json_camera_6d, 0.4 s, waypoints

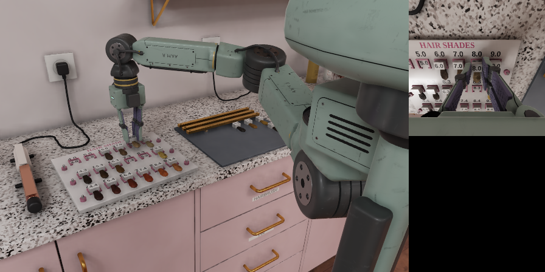R -211 -5 955, -1 89 45, 82 -25 52, 21. Base. Camera 476, 1 -89 -45
{"arm": {"position": [-0.211, -0.005, 0.955], "rotation": [-0.574, -0.370, 0.730, 0.819, -0.253, 0.516], "gripper": 0.021}, "base": [0.000, 0.000, 0.000]}

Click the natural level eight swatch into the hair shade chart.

{"arm": {"position": [-0.211, 0.012, 0.964], "rotation": [-0.574, -0.361, 0.735, 0.819, -0.256, 0.514], "gripper": 0.012}, "base": [0.000, 0.000, 0.000]}
